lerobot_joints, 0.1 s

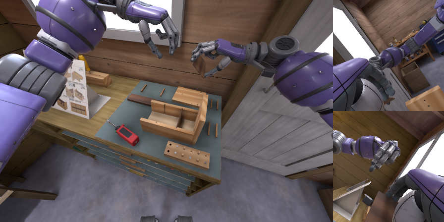R joints 83 52 -45 87 135 -54 -64, 562 -129 296, 22 67 -71, 19 68 70, 67, tips 15 5 124, 24 87 125, 6 88 125, -10 42 56. L joints 106 22 -46 67 117 -90 -51, 526 4 361, -11 -38 -92, 19 90 -39, 26, tips 15 -26 124, 24 -67 125, 7 -67 126, -10 -40 66. Torso joints 440. Base. Head 0 49. Camera 161 0 501, 66 0 -75, 0 -100 0
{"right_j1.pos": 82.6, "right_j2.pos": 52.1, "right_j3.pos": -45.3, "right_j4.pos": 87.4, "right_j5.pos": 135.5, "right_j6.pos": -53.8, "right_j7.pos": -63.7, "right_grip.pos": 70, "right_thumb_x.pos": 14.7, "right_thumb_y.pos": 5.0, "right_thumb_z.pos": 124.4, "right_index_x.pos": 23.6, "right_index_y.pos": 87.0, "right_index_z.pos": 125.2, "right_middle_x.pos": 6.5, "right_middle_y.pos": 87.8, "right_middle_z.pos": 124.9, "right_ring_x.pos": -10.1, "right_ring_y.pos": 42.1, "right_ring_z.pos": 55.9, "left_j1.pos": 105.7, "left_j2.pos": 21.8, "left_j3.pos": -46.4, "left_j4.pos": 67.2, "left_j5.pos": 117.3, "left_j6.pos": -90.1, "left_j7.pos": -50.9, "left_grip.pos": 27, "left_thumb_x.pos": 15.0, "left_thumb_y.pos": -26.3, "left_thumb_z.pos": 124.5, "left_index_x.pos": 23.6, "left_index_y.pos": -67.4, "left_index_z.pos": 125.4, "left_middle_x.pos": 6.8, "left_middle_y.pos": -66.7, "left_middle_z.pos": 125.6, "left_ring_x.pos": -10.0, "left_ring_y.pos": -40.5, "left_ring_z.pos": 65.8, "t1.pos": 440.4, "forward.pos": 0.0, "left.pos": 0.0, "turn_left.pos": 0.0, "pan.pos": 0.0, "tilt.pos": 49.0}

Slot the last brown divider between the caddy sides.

{"right_j1.pos": 70.6, "right_j2.pos": 53.4, "right_j3.pos": -39.9, "right_j4.pos": 100.6, "right_j5.pos": 140.8, "right_j6.pos": -41.6, "right_j7.pos": -68.5, "right_grip.pos": 55, "right_thumb_x.pos": 15.1, "right_thumb_y.pos": 17.1, "right_thumb_z.pos": 124.4, "right_index_x.pos": 22.9, "right_index_y.pos": 80.8, "right_index_z.pos": 125.0, "right_middle_x.pos": 6.4, "right_middle_y.pos": 83.9, "right_middle_z.pos": 124.3, "right_ring_x.pos": -10.0, "right_ring_y.pos": 42.2, "right_ring_z.pos": 55.8, "left_j1.pos": 107.7, "left_j2.pos": 16.6, "left_j3.pos": -46.5, "left_j4.pos": 58.9, "left_j5.pos": 118.1, "left_j6.pos": -93.5, "left_j7.pos": -57.6, "left_grip.pos": 27, "left_thumb_x.pos": 15.1, "left_thumb_y.pos": -26.1, "left_thumb_z.pos": 124.5, "left_index_x.pos": 23.6, "left_index_y.pos": -66.9, "left_index_z.pos": 125.4, "left_middle_x.pos": 6.7, "left_middle_y.pos": -66.8, "left_middle_z.pos": 125.5, "left_ring_x.pos": -10.0, "left_ring_y.pos": -40.5, "left_ring_z.pos": 65.9, "t1.pos": 440.6, "forward.pos": 0.0, "left.pos": 0.0, "turn_left.pos": 0.0, "pan.pos": -0.1, "tilt.pos": 48.8}
